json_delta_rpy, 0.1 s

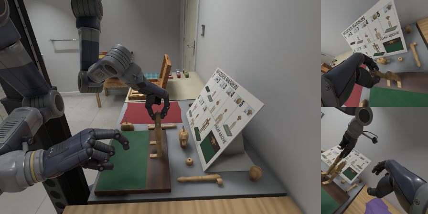R 365 -245 208, 62 44 -64, 52 38 76, 50, tips 15 15 125, 24 79 126, 6 79 125, -10 40 66, -21 39 60. L 413 -5 183, 0 1 -100, -76 -65 -1, 16, tips 16 -29 124, 24 -59 125, 5 -62 125, -10 -43 56, -22 -41 51. Base. Camera 541 -524 491, -20 87 -46, 98 21 -3

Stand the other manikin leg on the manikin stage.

{"left": {"position": {"x": 0.0, "y": -0.9, "z": -1.6}, "grip": 0.01, "index": {"index_x": 0.3, "index_y": -1.8, "index_z": 0.9}}}
